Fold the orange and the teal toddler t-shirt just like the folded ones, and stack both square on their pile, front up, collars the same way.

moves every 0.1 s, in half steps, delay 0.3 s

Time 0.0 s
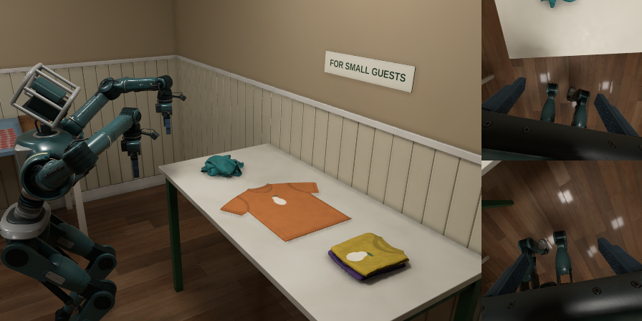C522 R400666623500600499525499403110e377624553 L415654715500600500525500403110e346613743

hold
B501499500
B502497501
B504495502
B506492502
B509489503
B511486504
B513484505
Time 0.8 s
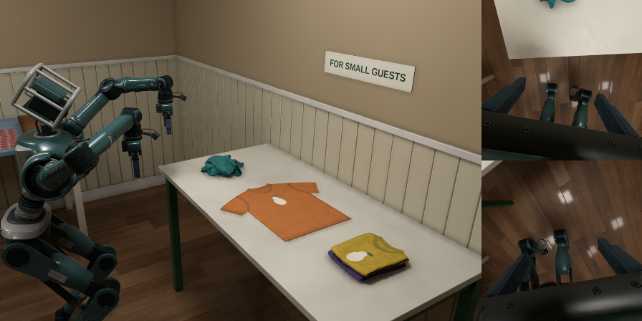C522 R401666622500600499525499403110e378624552 L415654715500600500526500403110e347613742

B515482506
B517480506
B518477507
B520475508
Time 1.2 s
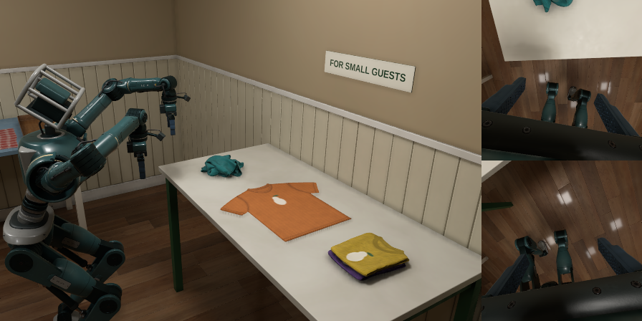C522 R406666619500600499526499403110e385624548 L420654712500600500527500404110e352613738

B522473508
B523471508
B524469509
B526468510
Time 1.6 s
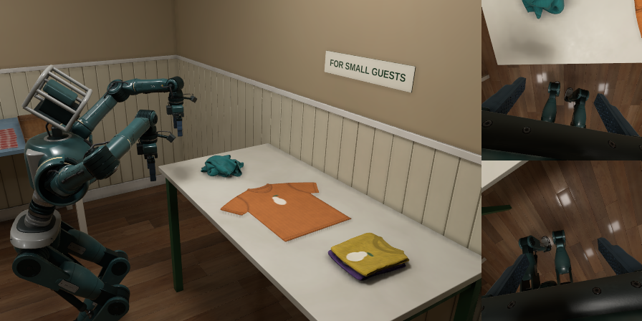C522 R418666614500600499528499404110e398624543 L429654707500600500529500404110e360613732

B528466510
B528465511
B529464511
B530463511
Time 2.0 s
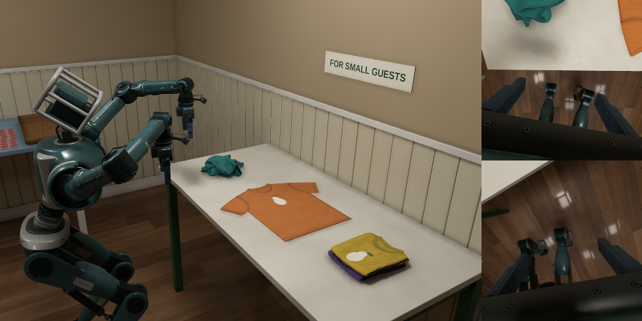C522 R431666607500600499530499405110e414624535 L440654701500600500531500405110e372613723

B531462511
B531462512
B531461512
B531461512
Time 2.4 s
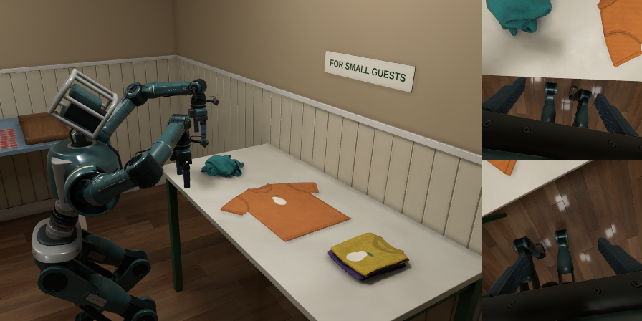C522 R451666599500600499534499406110e435624527 L456654693500600500535500406110e386613713

B532461512
B532461512
B531462511
B530462511
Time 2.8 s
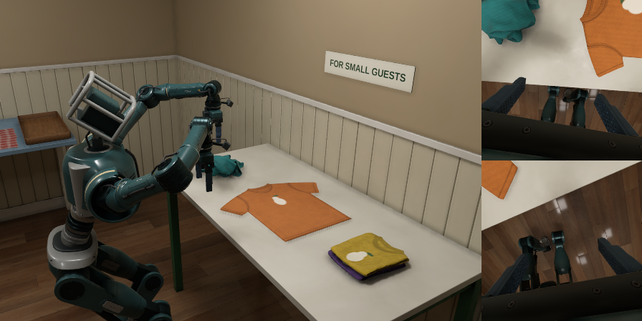C522 R468666593500600499537499407110e457624519 L471654686500600500538500407110e401613704

B530462511
B530463511
B529465511
B527466511
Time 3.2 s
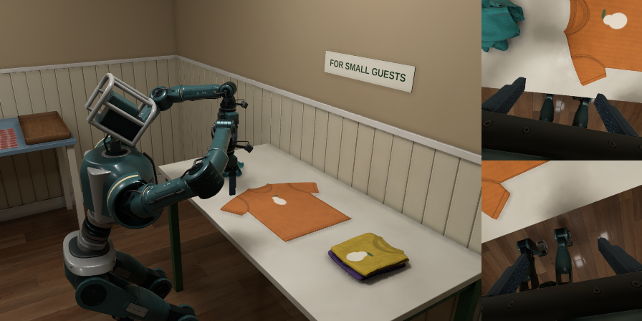C522 R488666586500600499540499408110e479624512 L487654680500600500541500409110e417613694

B526467510
B525469509
B524471509
B522473508
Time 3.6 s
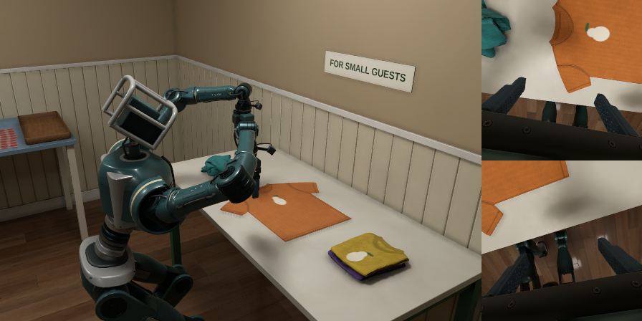C522 R509666579500600499544499410110e500624506 L504654673500600500544500410110e432613686

B521474508
B519476507
B517478506
B515481506
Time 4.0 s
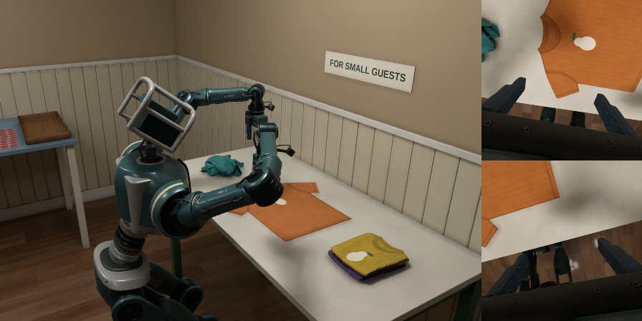C522 R524666575500600499546499411110e517624502 L517654669500600500547500412110e444613680

B514483505
B512486504
B510488504
B507491503
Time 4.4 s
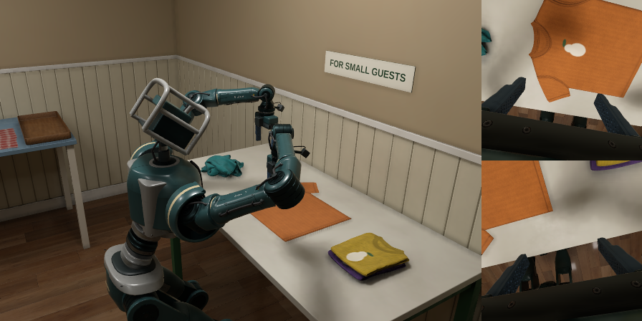C522 R536666572500600499548499412110e530624499 L527654666500600500549500413110e454613675

B505493502
B503496501
hold
hold
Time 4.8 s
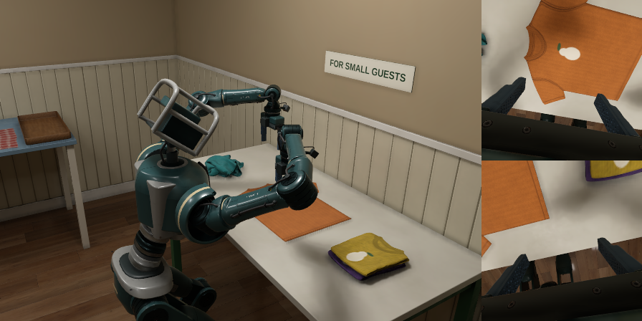C522 R542666571500600499549499413110e538624497 L532654664500600500550500413110e459613673

hold
hold
R504500498
R517504493
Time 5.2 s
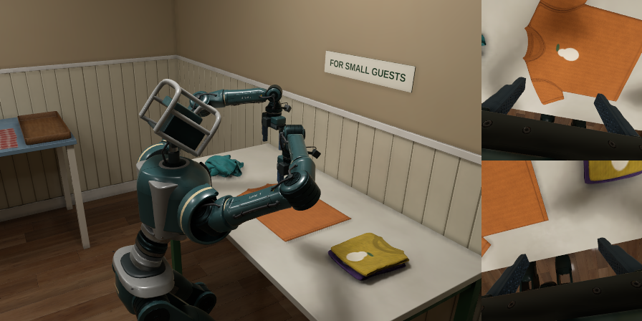C522 R543666571500600499549499413110e539624497 L533654664500600500550500413110e460613672

R536510484
R558514475
R571516467
R576518466500498500500
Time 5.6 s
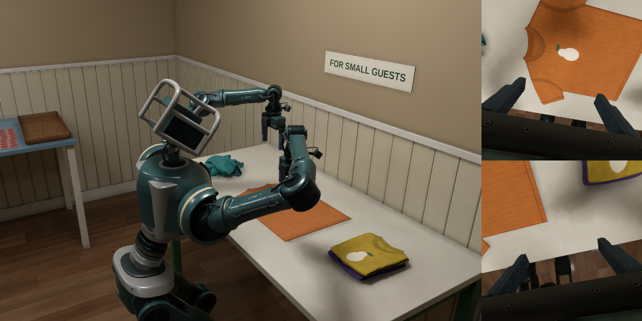C522 R545666570500600499549499413110e539625496 L533654664500600500550500413110e460613673

R576518466e501518486
R576518466e501514488
R576516466501500498500e503516492
R576518466e505516496
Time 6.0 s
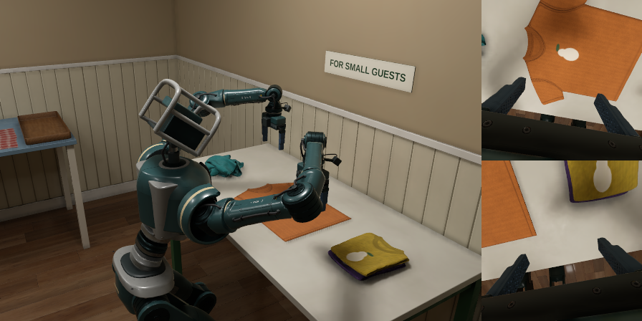C522 R561670563500600500550500413110e541630493 L533654664500600500550500413110e460613673

R576518466e506512502
R576516466500498500500
R575516468
R560514474
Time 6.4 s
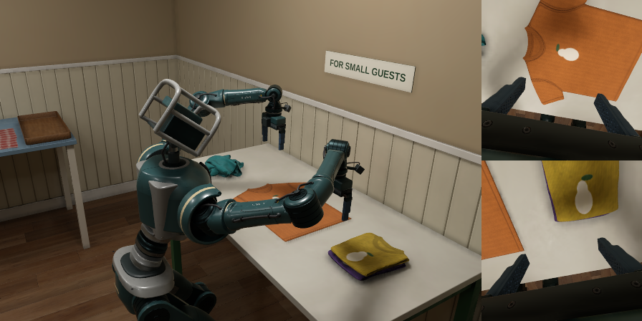C522 R578674555500600500550500413110e541634491 L533654664500600500550500413110e460613673

R544512480
R524506490
hold
hold
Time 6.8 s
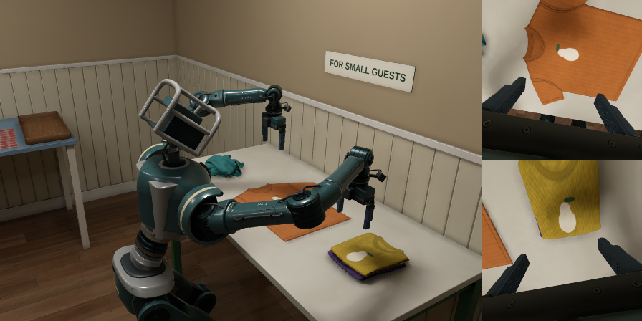C522 R593678548499600500551501414110e543636493 L533654664500600500550500413110e460613673

hold
R495502506500516500500 L497506500500484500500
R491506513500536500495 L495512504500464500495
R484510518500554500500 L490518507500446500500
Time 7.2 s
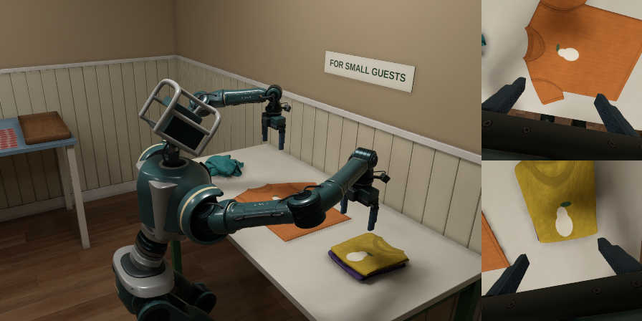C522 R595678548499600500551500414110e544637494 L533654664500600500550500413110e460613673

R481512523500564500497e499494502 L487524508500434500497
R478514526500570500500e499490504 L487526508500430500500
R478512526500572500497e500490507 L487526508500428500497
R481512526502572501500 L487524508500428500500e486502509
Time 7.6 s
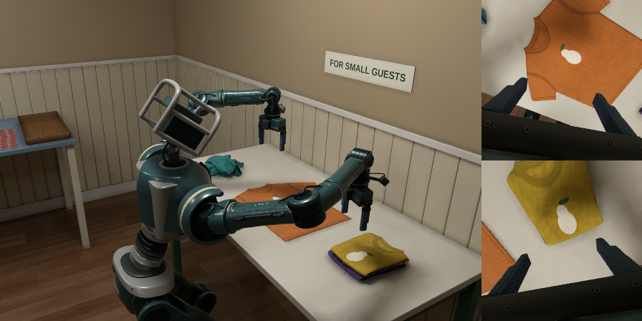C522 R593679550500600500528500404105e544636494 L532657665500600500569500428105e459612673

R480512528502572501496 L487526508500426500496e487506515
R478512526499572502500 L487526508500428500500e489510519
R480514525499572502497 L487526508500428500497e487506515
R481514526500572500500 L488526506500428500500e488508513
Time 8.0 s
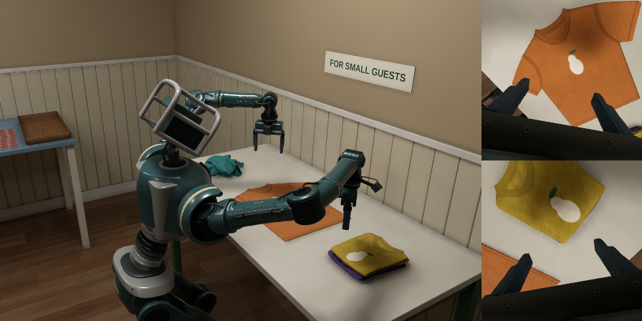C522 R588683557500600500468500405095e544635496 L529663666500600500598500482095e455611675

R481512526500572500497 L486524505500428500497e488510516
R478512526502574501500 L485526507500426500500e489514519
R478514526502574501497 L487526508500426500497e488512516
R478514526499572502500 L487526508500428500500e489508512
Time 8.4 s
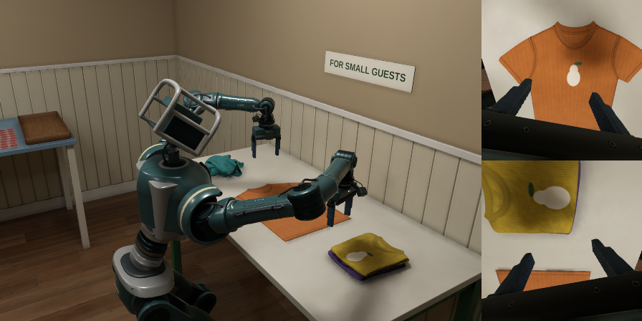C522 R583685562500600500424500435089e544633498 L526669668500600500594500535089e452613678

R480514525499572502497 L487526508500428500497e489512515
R480512528500572500500 L487524508500428500500e489512515
R481512526500574500496 L487526508500428500496e490516517
R480512525500572500500 L488526506500428500500e489510515
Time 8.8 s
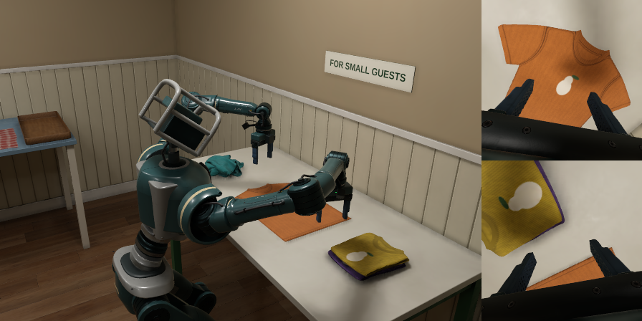C522 R579688568500600500401499485083e544631501 L523674670500600500561500579083e450615682

R478514526500572500497 L487526508500426500497e489508512
R478514526499574502500 L485526507502426501500e489514515
R478514526500574503497e508508516 L487526508500428500497e491518516
R481512526502574501500e508510513 L487526508501428498500e489512512
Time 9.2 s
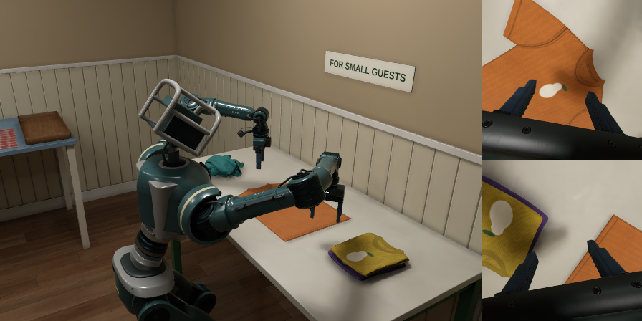C522 R574691574500600500408500539076e545628505 L520680671500600500510500599076e447618685

R482514524500572500497 L488524506500428500497e489516515
R478512526500572500500 L487524508500428500500e491514513
R478512526499572502496 L487526508500428500496e490512510
R480512525499572502500e504500522 L487526508500428500500e491518513
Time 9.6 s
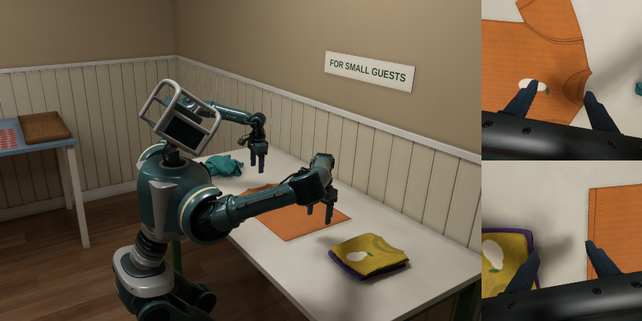C522 R570694580500600500443499582070e546628509 L517686673500600500456500590070e445621688

R481512526500572500497e508506520 L485526507500428500497e489520515
R480514528500574500500 L487526508500426500500e490512510
R478514526500572500497 L488524506500428500497e491510509
R480514525499572502500 L487524508500428500500e491520513
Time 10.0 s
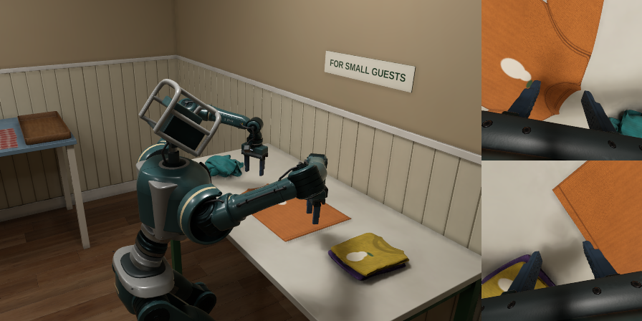C522 R565697585500600500494500600063e546626514 L514692675500600500416500554063e443625691

R480514525499574502497e500496527 L487526508500426500497e489524515
R480512528500574500500e501498526 L487528508500426500500
R480512525500570500500e497492528 L488526506500430500500e490512507
R483510520500558500500 L488520506502442501500e493512507
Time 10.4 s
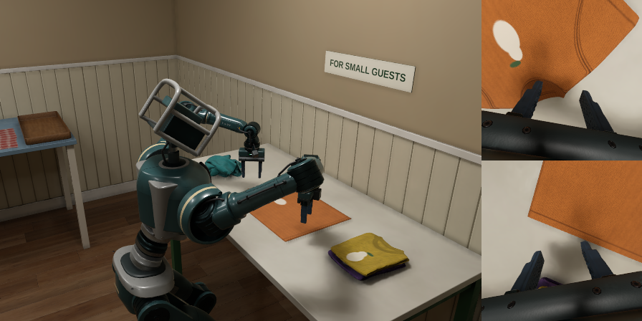C522 R561700590500600500541500591060e546624520 L512696676500600500400500509060e440628694

R488508516499544502500 L491516506500456500500e495506504
R494504508500524500500 L496508502500476500500e497500500
R498502503500508500497 L500502500500492500497
R500500500502502501497 L500500500500500500497
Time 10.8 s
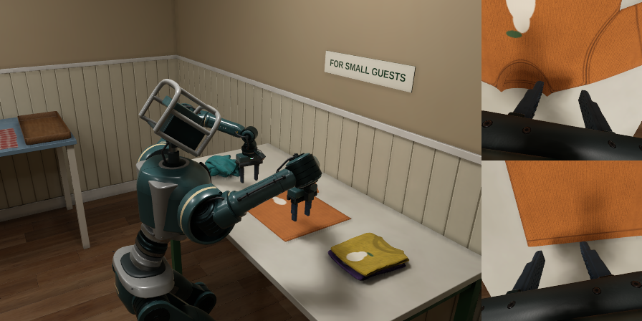C522 R557702596500600500582500557057e545623526 L509702678500600500411500455057e439631696

L500498500
R498500499500498500500
hold
hold
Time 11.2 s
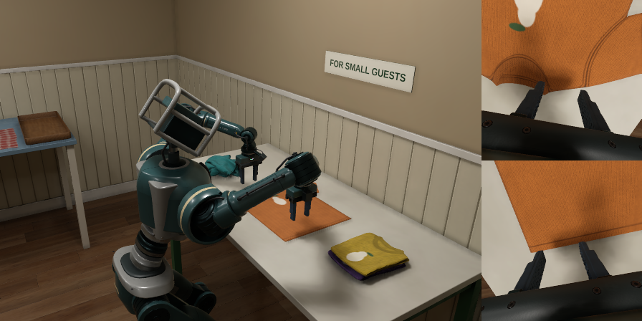C522 R557703597500600500586500550054e545622527 L509703678500600500414500449054e438631696

hold
R503508500 L500510500
R503520500 L501520498
R503530500 L503530500
R502534501 L503536500e510522507
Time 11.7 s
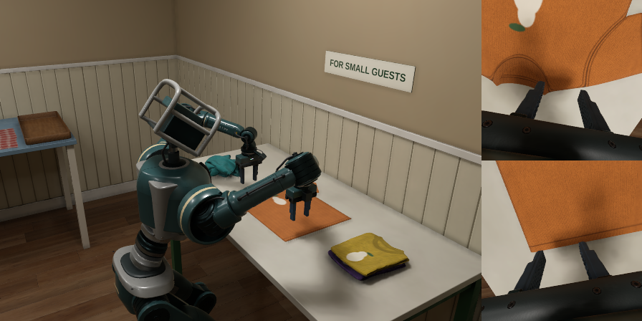C522 R556703597500600500586500551054e545622527 L509703678500600500414500449054e438631696

R503538500 L501540498e507532510
R501540498 L500538500e507528507
R500538500e512526504 L500538500
R500536500e514532501 L500536500
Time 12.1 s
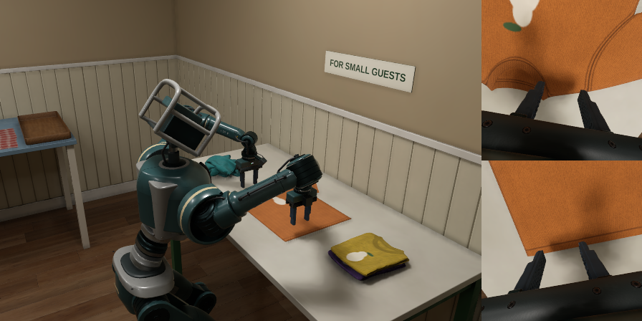C522 R557709597500600500586500551054e546624528 L509709678500600500414500449054e440634697

R500530500e512526501 L500530500
R500522500 L501522498
R500512500 L500512500
hold
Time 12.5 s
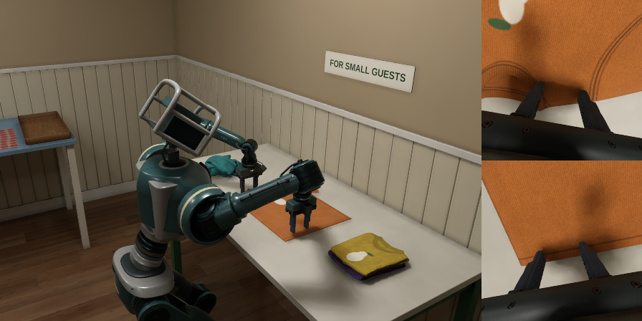C522 R557717597500600500586500551054e549630529 L509717678500600500414500449054e441639698

hold
hold
R502504501500500500491 L500508500500500500491
R502504501500502500490 L500506500500500500490
R500504500499502502490 L499504502499500502490
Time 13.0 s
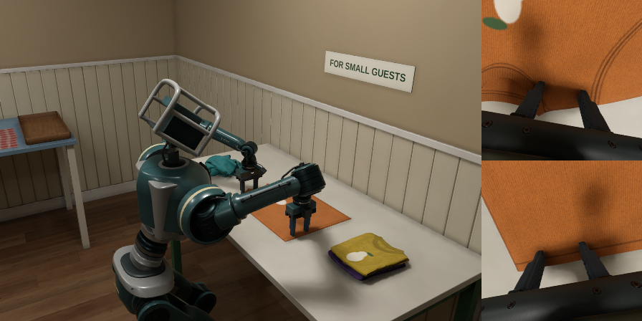C522 R557720597500600500586500551054e550632530 L510719678501600500414500449054e442640698

R500504500499500502495
hold
L499506502502500501500
hold
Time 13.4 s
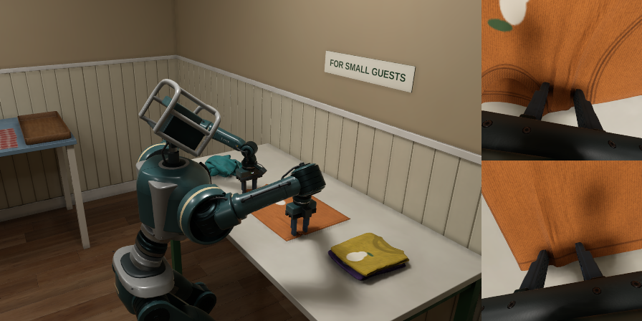C522 R557720597500600500586500551040e550632530 L510719678500600500414500449040e442640698

hold
R500504500500500500492 L499504502500500500492
hold
hold
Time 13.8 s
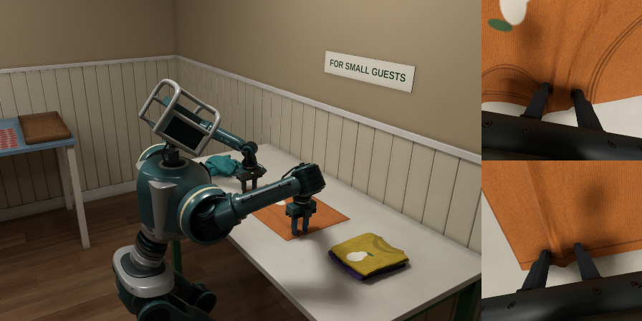C522 R557720597500600500586500551040e550632530 L510719678500600500414500449040e442640698

hold
R500504497500500500494 L500506500499500502493
hold
hold
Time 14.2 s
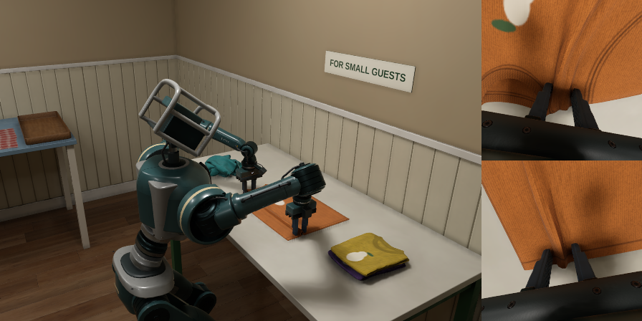C522 R557720597500600500586500551032e550632530 L510719678501600500414501449032e442640698

R500504500
R500504500499500502492 L497504500502500501493
hold
hold
hold
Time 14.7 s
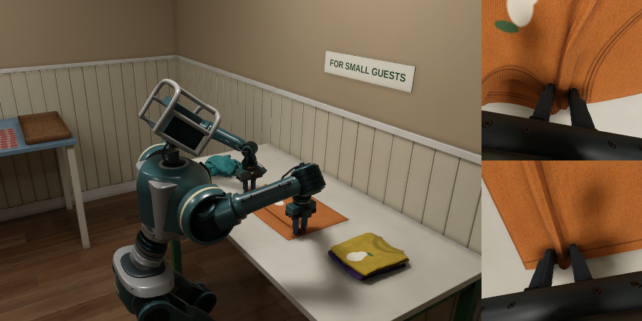C522 R557720597500600501586500551026e550632529 L510719678500600500414500449025e442640698

R501504498500500500494 L500506500499500502493
hold
hold
R500504500
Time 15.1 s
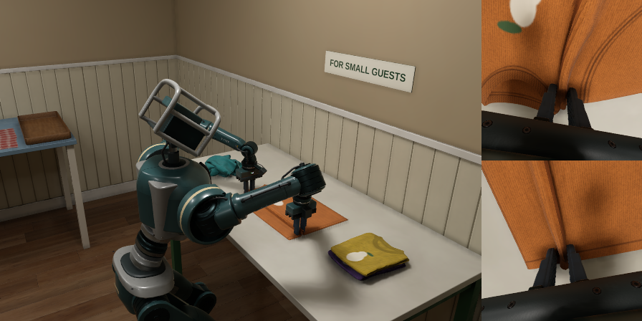C522 R557720597500600500586500551018e550632530 L510719678500600500414500449018e442640698

R500504500500500500495 L497504500500500500496
hold
R500504500499500502503
hold
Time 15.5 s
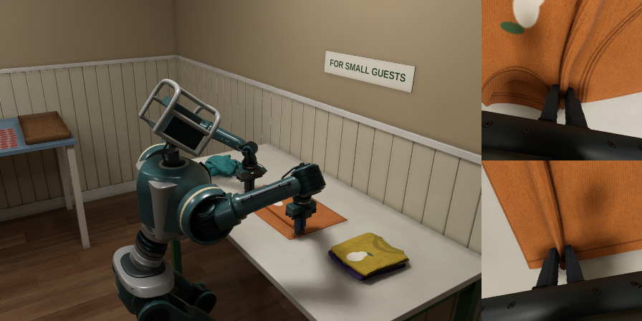C522 R557720597500600501586500551008e550632529 L510719678500600500414500449008e442640698

hold
hold
R501504498500500500495 L500506500499500502495
hold
hold
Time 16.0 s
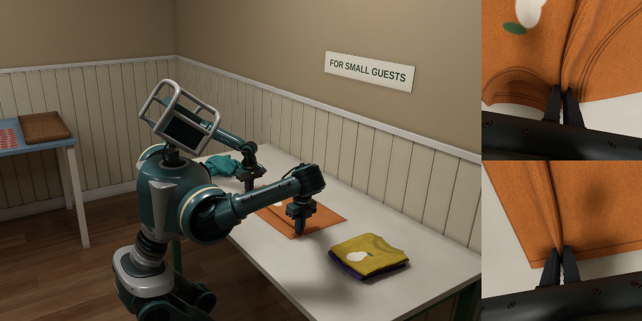C522 R557720597499600500586500551007e550632530 L510719678501600500414500449006e442640698

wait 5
R498502499 L497502500
R498492499e500488503 L497492500e500488500
R500478500e500474503 L499478502e503474500
R500464500e500462503 L500464500e503462500
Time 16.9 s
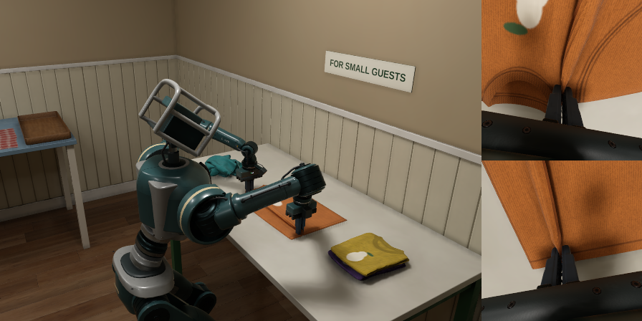C522 R557720597500600501586500551004e550632529 L510719678500600500414500449004e442640698

R500454500e500456500 L500454500e500456500
R500444500e497450498 L500444500e498452499
R500452500e498456499 L500452500e498456499
R500460500e500462500 L500460500e500460500
